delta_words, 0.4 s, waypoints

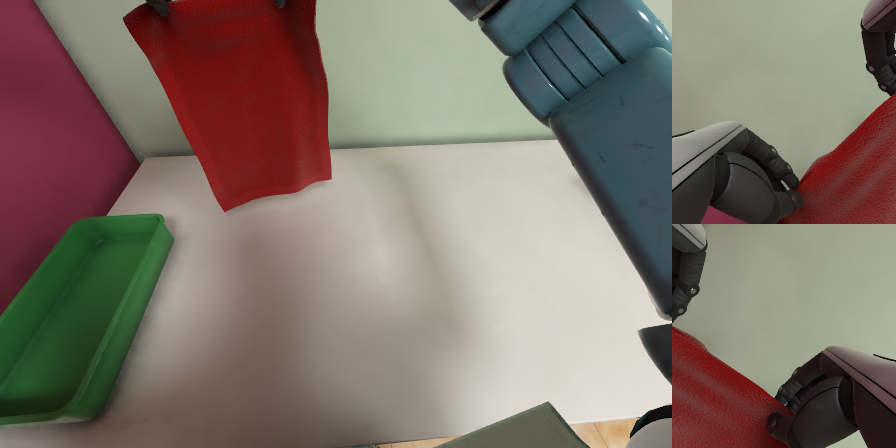R -83 68 510, -20 91 37, -25 -41 88, 4, tips 16 42 121, 21 60 124, 4 61 124. L -238 67 465, -2 91 42, 25 41 -88, 1, tips 16 -41 123, 21 -57 125, 4 -58 124. Base. Head -16 48. Camera 1294, 0 74 67, 100 0 0

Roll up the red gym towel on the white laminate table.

R right 0 close 4t500505498i500494498m500498499 L right 0 close 1t501490496i499509497m500504498 B500500500
